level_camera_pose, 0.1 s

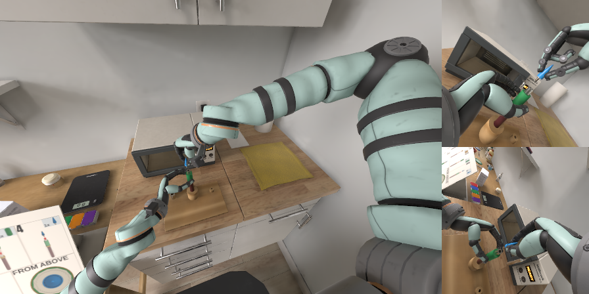R -96 327 307, -7 100 4, -84 -8 54, 0, tips 14 32 104, 14 48 105, 5 38 53. L -101 402 306, 84 7 54, 54 0 -84, 31, tips 13 -18 105, 18 -61 106, 4 -61 106. Base. Camera 674, 1 66 75, 100 -2 0
R476582327493600504416492554000t500500500i500500500m500500500 L475600326584507554554500416031t500500500i500500500m500500500 B500500500

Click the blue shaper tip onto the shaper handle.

Rt501511496i501490496m500499501 L475600326584507554554500416007t501486499i500512497m500510496
